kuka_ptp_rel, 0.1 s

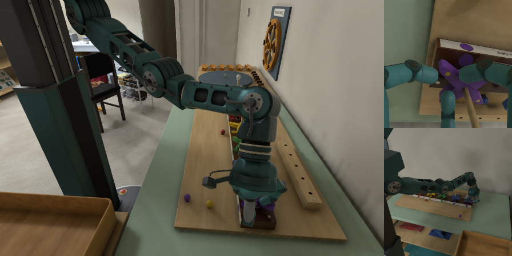R joints 34 60 36 -27 -82 -105, 577 -356 71, 15 13 -98, 26 95 17, 29, tips 0 -22 136, 20 12 137, -20 12 137. Torso joints 619. Base. Camera 476 -694 476, -10 85 -51, 99 11 -1

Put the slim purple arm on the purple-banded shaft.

PTP_REL {A1 0.00, A2 0.08, A3 0.01, A4 0.01, A5 -0.09, A6 -0.05}
GRIP(29.4)
